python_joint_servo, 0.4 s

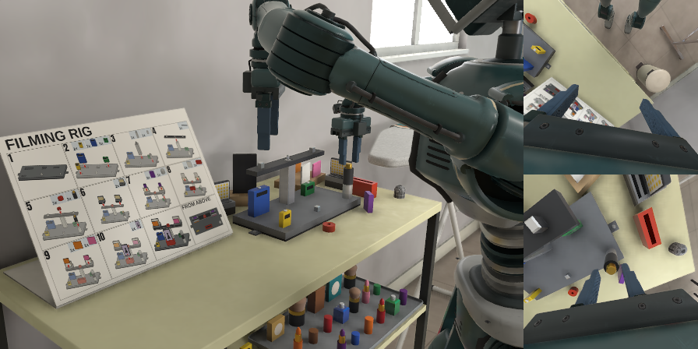R joints 99 111 -100 105 -93 90 42, 255 -574 138, 0 1 -100, -74 -67 -1, 39. L joints 114 12 -89 87 -67 97 -103, 416 -12 324, 0 0 -100, 0 100 0, 110. Torso joints 485. Base. Camera 296 927 534, 13 -95 -29, -99 -14 1
right.servo_j([1.732, 1.938, -1.739, 1.829, -1.619, 1.568, 0.728])
right.gripper.move(0.039)
left.servo_j([1.982, 0.208, -1.555, 1.526, -1.171, 1.686, -1.797])
left.gripper.move(0.110)
torso.move(0.485)
base.move(0.000, 0.000, 0.000)

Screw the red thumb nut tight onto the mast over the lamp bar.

right.servo_j([1.753, 1.908, -1.723, 1.987, -1.607, 1.613, 0.731])
right.gripper.move(0.049)
